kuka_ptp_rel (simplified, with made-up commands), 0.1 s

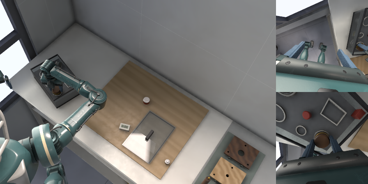R joints 72 60 -68 102 82 -98 68, 455 -309 893, 0 0 -100, -47 -88 0, 49. L joints 108 5 -91 75 -73 95 -109, 463 -42 1028, 0 0 -100, 0 -100 0, 110. Torso joints 336. Base. Camera -525 -370 2386, 46 -21 -86, -36 -93 3

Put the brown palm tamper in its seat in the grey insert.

R: PTP_REL {A1 -0.23, A2 -0.01, A3 -0.08, A4 -0.03, A5 -0.17, A6 0.25, A7 -0.03}
R: GRIP(44.0)
